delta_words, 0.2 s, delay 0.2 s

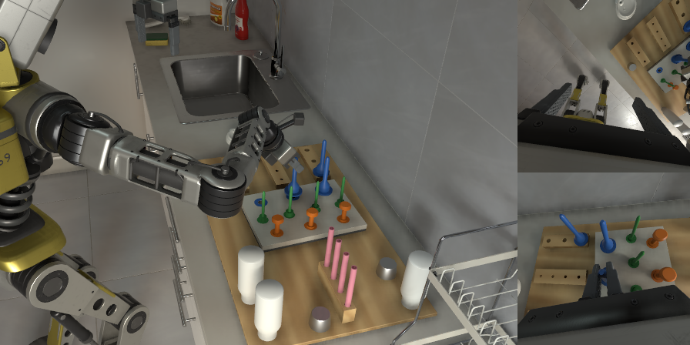R 119 818 1167, 54 79 29, 47 0 -88, 11. L -238 553 1311, 0 100 0, 77 0 -64, 110. Base. Camera 949, 1 58 81, 100 -2 0

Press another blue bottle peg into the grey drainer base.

R left 1 down 17 close 10 L right 0 B500500500
